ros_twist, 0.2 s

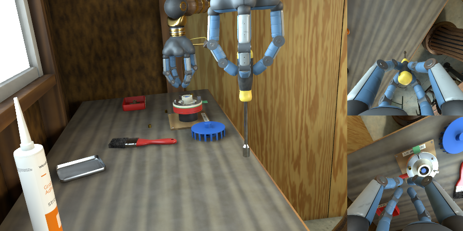R 629 -384 1083, 0 1 -100, 95 31 0, 24, tips 0 -22 179, 21 0 179, 0 21 179, -22 0 178. L 617 249 1250, 0 0 -100, -38 -92 0, 26, tips 0 23 177, 22 0 178, 0 -23 178, -21 0 178. Base. Camera 863 868 1383, -14 -94 -32, -98 18 -9

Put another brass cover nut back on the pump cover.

right_twist: {linear: {x: 0.125, y: -0.134, z: -0.062}, angular: {x: -0.02, y: -0.01, z: 0.68}}
right_gripper: {position: 0.024}
right_thumb: {thumb_x: 0.000, thumb_y: 0.000, thumb_z: 0.000}
right_index: {index_x: 0.000, index_y: 0.000, index_z: 0.000}
right_middle: {middle_x: 0.000, middle_y: 0.000, middle_z: 0.000}
right_ring: {ring_x: 0.000, ring_y: 0.000, ring_z: 0.000}
left_twist: {linear: {x: 0.000, y: 0.000, z: 0.000}, angular: {x: 0.00, y: 0.00, z: 0.00}}
left_gripper: {position: 0.012}
left_thumb: {thumb_x: 0.000, thumb_y: 0.000, thumb_z: 0.000}
left_index: {index_x: 0.000, index_y: 0.000, index_z: 0.000}
left_middle: {middle_x: 0.000, middle_y: 0.000, middle_z: 0.000}
left_ring: {ring_x: 0.000, ring_y: 0.000, ring_z: 0.000}
cmd_vel: {linear: {x: 0.000, y: 0.000}, angular: {z: 0.00}}
